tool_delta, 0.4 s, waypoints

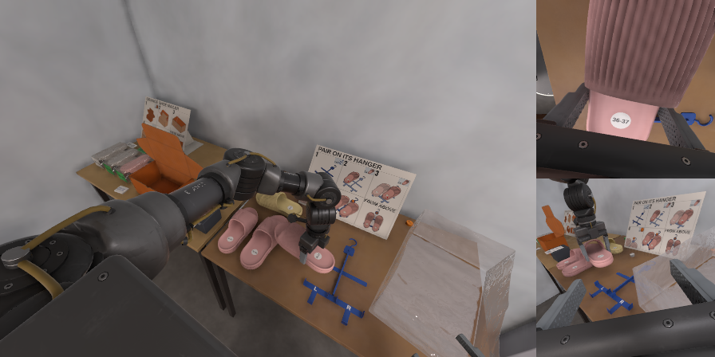R 375 599 113, -27 12 95, 96 -5 28, 110. L 152 709 419, 0 100 0, 68 0 73, 87. Base. Head 33 41. Camera 1634, 0 66 75, 100 0 0

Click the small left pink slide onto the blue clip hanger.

R500500500 L471495504500500573483 B500500500
